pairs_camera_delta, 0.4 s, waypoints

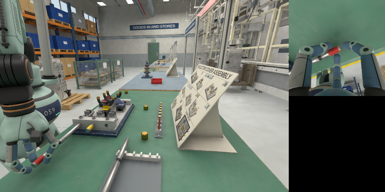R -304 183 378, 1 96 29, -93 12 -36, 31, tips 0 -23 147, 21 12 147, -20 12 147. Base. Camera 1120, -2 -96 -29

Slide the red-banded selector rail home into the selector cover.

position x=+0 y=+0 z=+0 grip=-16 thumb thumb_x=+0 thumb_y=+8 thumb_z=+0 index index_x=-7 index_y=-4 index_z=-1 middle middle_x=+7 middle_y=-4 middle_z=+0 | base forward=+0 left=+0 turn_left=+0.0
